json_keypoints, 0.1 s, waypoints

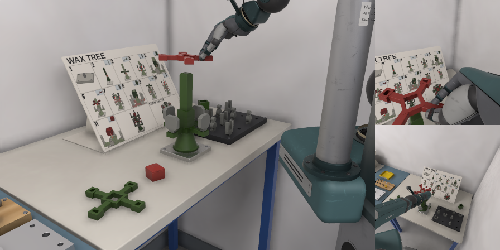R 373 352 1081, -4 64 -77, 100 5 -1, 2, tips 15 35 124, 16 59 126, 7 45 62. Base. Camera -572 439 1220, 94 -5 -34, -5 -100 1
{"arm": {"points": [377.7, 274.5, 1173.3, 361.7, 351.0, 1081.6, 383.4, 352.2, 1081.4], "thumb": [15.3, 35.3, 124.4], "index": [15.7, 58.6, 125.5], "middle": [6.6, 45.5, 62.5]}, "base": [0.0, 0.0, 0.000]}

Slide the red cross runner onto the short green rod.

{"arm": {"points": [378.0, 274.7, 1161.5, 362.5, 351.0, 1069.6, 382.5, 352.2, 1069.4], "thumb": [17.7, 51.2, 119.2], "index": [18.3, 42.5, 119.6], "middle": [6.6, 45.5, 62.3]}, "base": [0.0, 0.0, -0.001]}
